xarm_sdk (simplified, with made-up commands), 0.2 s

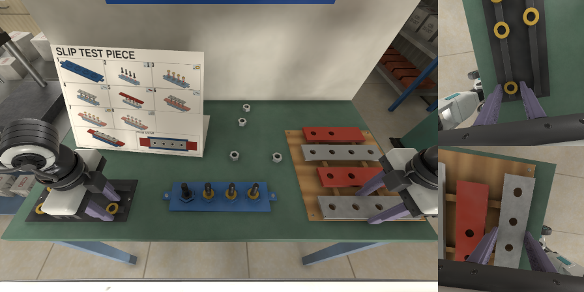R 316 -383 828, 0 0 -100, -100 0 0, 58. L 316 277 826, 0 0 -100, 100 -1 0, 40. Base. Head 0 53. Camera 145 0 1307, 61 0 -80, 0 -100 0
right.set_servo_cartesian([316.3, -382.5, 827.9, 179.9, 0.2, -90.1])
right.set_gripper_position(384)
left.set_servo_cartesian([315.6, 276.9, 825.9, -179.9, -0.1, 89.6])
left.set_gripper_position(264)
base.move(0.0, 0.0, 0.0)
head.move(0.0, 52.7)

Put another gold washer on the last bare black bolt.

right.set_servo_cartesian([316.2, -382.3, 829.8, 180.0, 0.1, -90.1])
right.set_gripper_position(316)
left.set_servo_cartesian([316.1, 277.5, 823.8, -180.3, -0.1, 89.6])
left.set_gripper_position(0)
